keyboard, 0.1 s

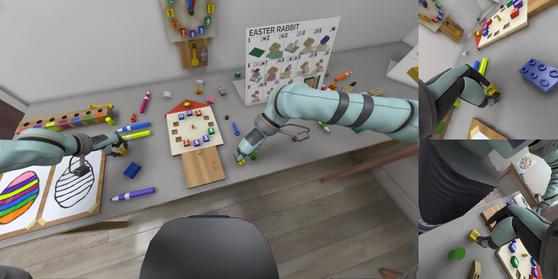R 111 413 174, 0 100 0, -84 0 -55, 18, tips 13 18 104, 13 60 105, 5 37 63. L -316 458 216, 0 100 -1, -50 0 -87, 10, tips 13 -23 104, 13 -55 105, 5 -37 62. Base. Head 0 45. Camera 1235, 0 87 50, 100 0 0

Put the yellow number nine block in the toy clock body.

L> r1 x10 thumb 0 -2 -1 index 0 3 -1
